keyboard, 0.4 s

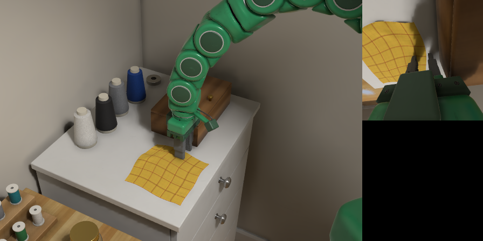R 22 826 908, 0 100 -1, 49 1 87, 29. Camera 842, 1 62 78, 100 -2 0

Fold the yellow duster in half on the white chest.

> f3
